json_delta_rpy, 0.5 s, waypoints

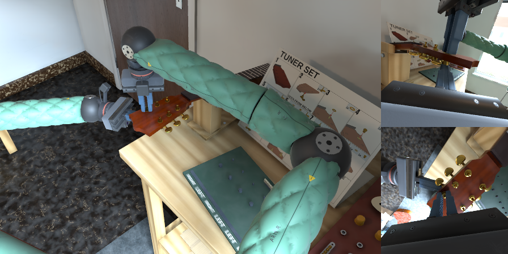R 699 176 1024, 0 0 -100, 50 -87 0, 9. L 699 186 973, 6 -98 17, -100 -6 0, 0. Base. Camera 73 -295 1719, 62 33 -71, 46 -89 -1

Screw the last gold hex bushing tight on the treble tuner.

{"right": {"position": {"x": 0.6, "y": 0.0, "z": 0.1}, "rotation": {"roll": 0.1, "pitch": -0.2, "yaw": -55.5}, "grip": 0.00}, "left": {"position": {"x": -0.1, "y": -0.3, "z": 3.0}, "rotation": {"roll": -0.7, "pitch": -0.1, "yaw": 0.0}}, "base": {"forward": 0.0, "left": -0.1, "turn_left": 0.0}}
